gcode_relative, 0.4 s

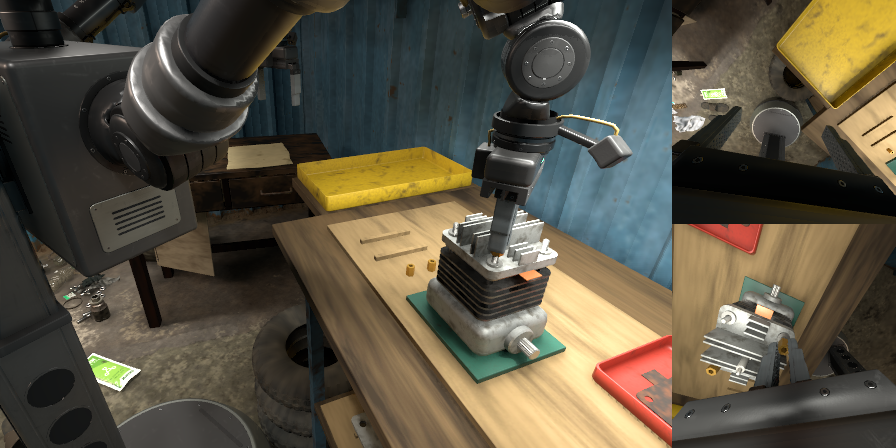R 286 -598 1045, 0 0 -100, -100 -8 0, 13. L 551 48 1102, 0 0 -100, 0 -100 0, 110. Camera -173 -690 1297, 70 53 -48, 61 -79 0

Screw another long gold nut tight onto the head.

T1 G91 G1 X0.5 Y0.2 Z-8.9 A0.0 B0.0 C-17.0 S0.0
